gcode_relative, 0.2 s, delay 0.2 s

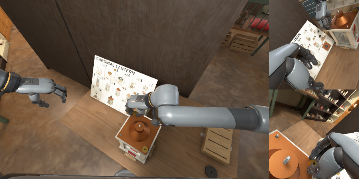R 389 6 1064, 1 4 -100, 41 91 4, 13, tips 17 31 123, 25 60 124, 6 62 125, -14 43 56. L 384 330 1168, 0 1 -100, -50 87 1, 45, tips 17 -16 123, 26 -77 125, 6 -77 125, -13 -40 66. Base. Head 1 53. Camera 123 1 1600, 61 1 -80, 2 -100 0

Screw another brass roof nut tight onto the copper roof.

T1 G91 G1 X-0.4 Y0.5 Z-0.1 A-0.2 B0.0 C-11.2 S0.0
